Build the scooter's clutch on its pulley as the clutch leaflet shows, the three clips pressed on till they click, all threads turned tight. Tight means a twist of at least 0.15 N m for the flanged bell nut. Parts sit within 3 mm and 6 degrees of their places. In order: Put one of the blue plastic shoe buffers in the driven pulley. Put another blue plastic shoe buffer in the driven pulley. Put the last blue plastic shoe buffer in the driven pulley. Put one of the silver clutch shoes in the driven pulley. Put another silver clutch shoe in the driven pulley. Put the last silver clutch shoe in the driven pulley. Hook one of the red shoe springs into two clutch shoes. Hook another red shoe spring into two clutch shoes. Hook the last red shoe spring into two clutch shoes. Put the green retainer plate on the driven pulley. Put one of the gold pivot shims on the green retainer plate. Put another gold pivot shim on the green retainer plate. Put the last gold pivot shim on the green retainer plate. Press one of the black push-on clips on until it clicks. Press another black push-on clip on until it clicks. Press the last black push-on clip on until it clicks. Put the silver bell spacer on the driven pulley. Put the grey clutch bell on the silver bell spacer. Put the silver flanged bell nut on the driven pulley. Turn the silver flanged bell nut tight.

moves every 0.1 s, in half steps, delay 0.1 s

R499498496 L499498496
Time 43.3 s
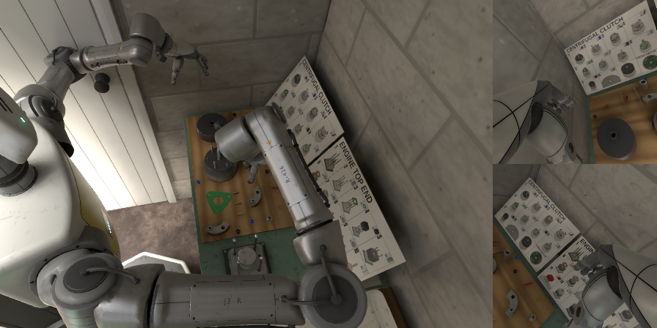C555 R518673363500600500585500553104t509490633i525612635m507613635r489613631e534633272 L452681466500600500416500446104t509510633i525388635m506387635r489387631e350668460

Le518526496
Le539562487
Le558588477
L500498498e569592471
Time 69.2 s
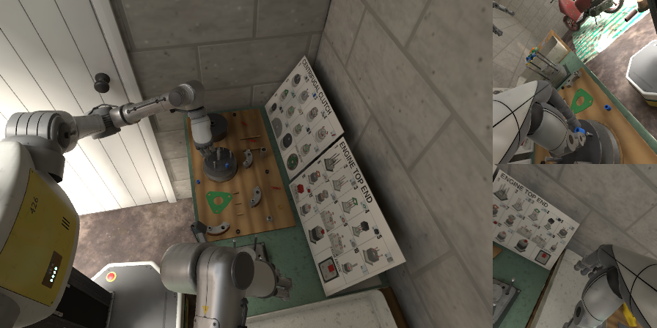C555 R507673286500600500600500507104t509490633i525612635m507613635r489613631e478633198 L466732418518598504480500598000t517461634i517438635m507452568r489454561e374706431

hold
hold
hold
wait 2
L499496496
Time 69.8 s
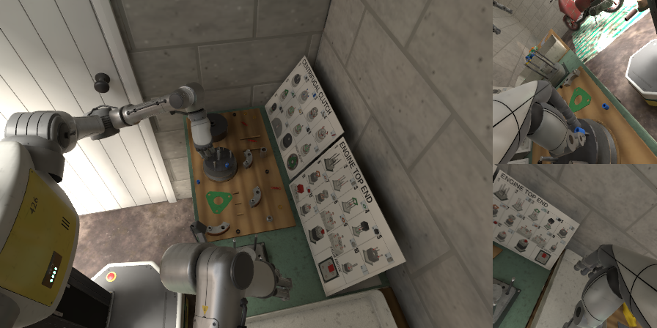C555 R507673286500600500600500507104t509490633i525612635m507613635r489613631e478633198 L466733418518598504479500598000t517461634i517438635m507452568r489454561e374706430

hold
Lt501491497m500499499r500499499
Lt501491497
Lt501491497
Lt501491498
L498500498t501491498i502511496
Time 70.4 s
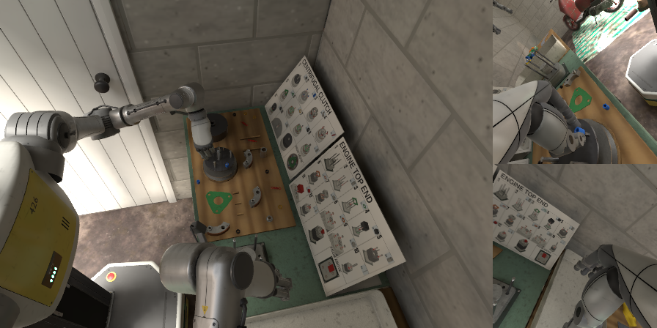C555 R507673286500600500600500507104t509490633i525612635m507613635r489613631e478633198 L466732418518598504479500598000t517461633i517438635m507451567r489453560e374706430

L498502498t501491497
L500506498t501491497i502510496
L500508498
L498512496
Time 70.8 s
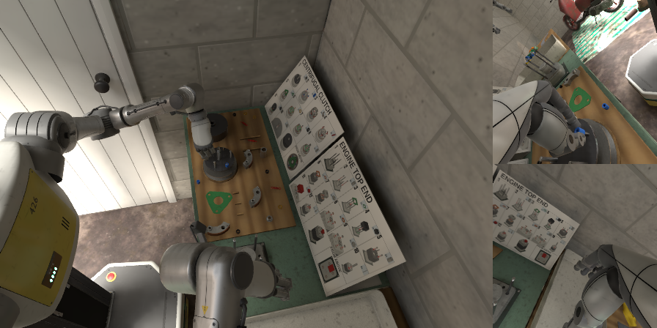C555 R507673286500600500600500507104t509490633i525612635m507613635r489613631e478633198 L467734418517598504479500598001t517462634i518439635m507451567r489453560e374707430

L498514496
L498514498
L498512498
L498508498
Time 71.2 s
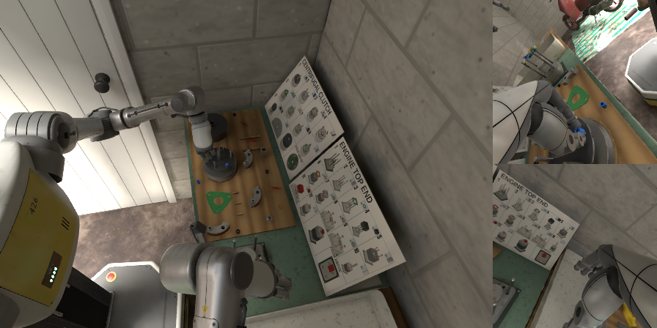C555 R507673286500600500600500507104t509490633i525612635m507613635r489613631e478633198 L466737418518598504479500598001t517462634i518439635m507451567r489453560e373708429

hold
hold
hold
L498496498t500495499i500505499
Lt500499500i500501500
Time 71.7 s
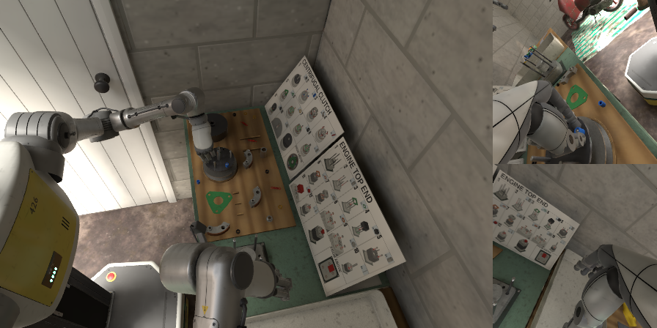C555 R507673286500600500600500507104t509490633i525612635m507613635r489613631e478633198 L466738418518598504479500598001t517462634i518439635m507451567r489453560e373708429

L498494498t500501500i500499500
hold
L498494498t500501499i500499499
L498492498t500501500
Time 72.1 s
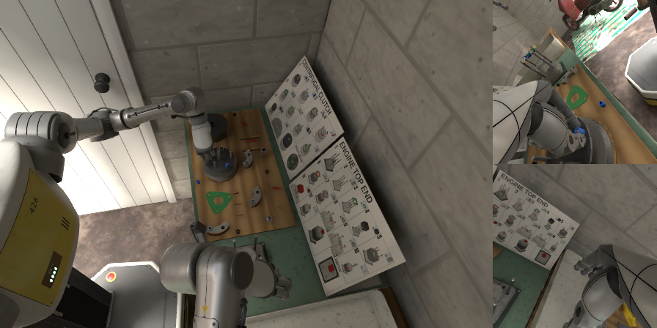C555 R507673286500600500600500507104t509490633i525612635m507613635r489613631e478633198 L466737418518598504479500598003t516464634i517437635m507451567r489453560e373708429

L498472496t499505500i499495500m500500501r500500501
L495456489500498502500i499495500m500500502r500502505e511494507
L486468471499488506500m499502508
L478496454496472513500i500497500m499501505r500501506
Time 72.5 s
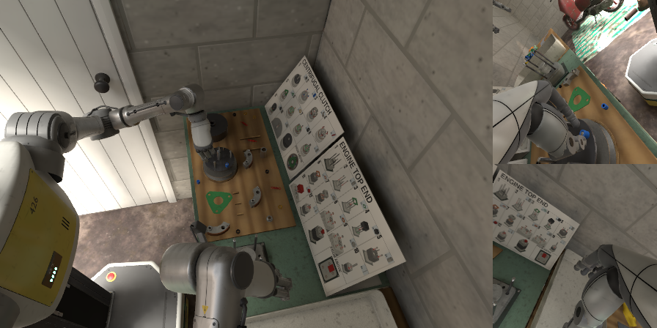C555 R507673286500600500600500507104t509490633i525612635m507613635r489613631e478632198 L466731417517599504478499598010t516468634i517432635m507451569r489455563e373707430

L476514453492458519500m499501508r500501506
L479520460491452523500r500501506
L479528458492464517500m500500506
L476536455495480509500m500500502
